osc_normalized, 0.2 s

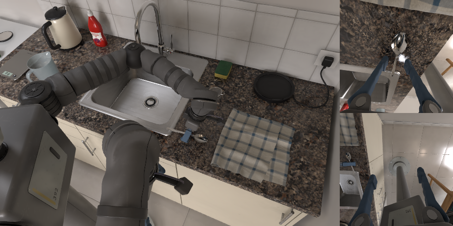R 400 -115 1210, 0 0 -100, -29 -96 0, 124. L 523 224 940, -23 12 -97, -48 -88 0, 50. Camera 481 -324 1824, -2 60 -80, 99 -8 -8

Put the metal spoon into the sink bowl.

[0.000, 0.000, 0.000, 0.000, 0.000, 0.000, -1.00, 0.001, 0.002, -0.043, 0.000, 0.001, 0.012, 0.20]
